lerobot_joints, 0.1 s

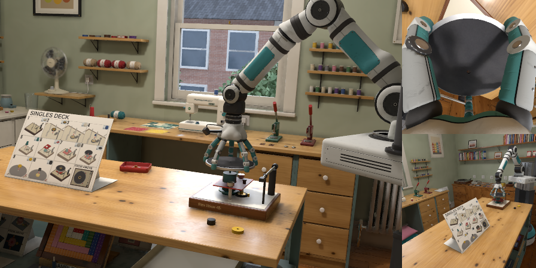R joints -18 37 102 0 41 98, 573 170 153, 0 0 -100, 17 -98 0, 158, tips 0 -96 142, 91 -30 143, 56 76 144, -56 76 143, -92 -30 143. Torso joints 781. Base. Camera -571 1287 538, 75 -64 -17, -64 -77 5
{"j1.pos": -18.2, "j2.pos": 36.9, "j3.pos": 102.3, "j4.pos": -0.1, "j5.pos": 40.6, "j6.pos": 98.2, "grip.pos": 100, "thumb_x.pos": 0.0, "thumb_y.pos": -96.2, "thumb_z.pos": 142.3, "index_x.pos": 91.0, "index_y.pos": -29.8, "index_z.pos": 142.9, "middle_x.pos": 55.9, "middle_y.pos": 76.3, "middle_z.pos": 143.7, "ring_x.pos": -56.2, "ring_y.pos": 76.4, "ring_z.pos": 143.4, "little_x.pos": -91.5, "little_y.pos": -30.0, "little_z.pos": 142.9, "t1.pos": 781.1, "forward.pos": 0.0, "left.pos": 0.0, "turn_left.pos": 0.0}

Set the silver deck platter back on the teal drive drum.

{"j1.pos": -18.2, "j2.pos": 37.4, "j3.pos": 102.3, "j4.pos": 0.0, "j5.pos": 40.1, "j6.pos": 98.2, "grip.pos": 100, "thumb_x.pos": -1.0, "thumb_y.pos": -73.2, "thumb_z.pos": 149.2, "index_x.pos": 57.2, "index_y.pos": -18.7, "index_z.pos": 151.0, "middle_x.pos": 33.4, "middle_y.pos": 46.4, "middle_z.pos": 152.4, "ring_x.pos": -35.1, "ring_y.pos": 48.4, "ring_z.pos": 151.4, "little_x.pos": -53.6, "little_y.pos": -18.7, "little_z.pos": 151.9, "t1.pos": 781.3, "forward.pos": 0.0, "left.pos": 0.0, "turn_left.pos": 0.0}
